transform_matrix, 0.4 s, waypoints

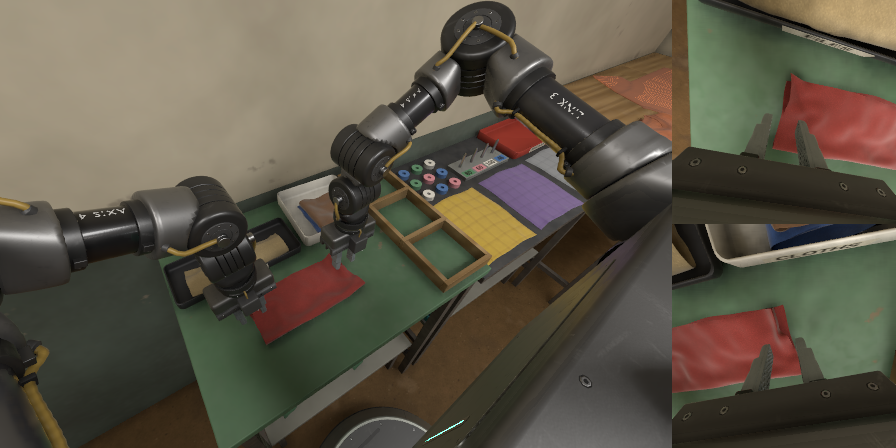R 464 -108 43, 0 4 -100, -3 -100 -4, 31. L 469 122 44, 1 -4 -100, -2 -100 4, 32. Base. Camera 161 175 615, 52 -43 -74, -60 -80 5
right matrix: 0.999 -0.034 0.002 0.464 -0.034 -0.999 0.041 -0.108 0.000 -0.041 -0.999 0.043; gripper: 0.031
left matrix: 1.000 -0.020 0.005 0.469 -0.019 -0.999 -0.044 0.122 0.006 0.044 -0.999 0.044; gripper: 0.032
base: 0.000 0.000 0.000

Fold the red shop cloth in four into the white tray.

right matrix: 0.999 -0.034 0.000 0.457 -0.034 -0.999 0.041 -0.105 -0.001 -0.041 -0.999 0.044
left matrix: 1.000 -0.019 0.003 0.463 -0.019 -0.999 -0.044 0.119 0.004 0.043 -0.999 0.045
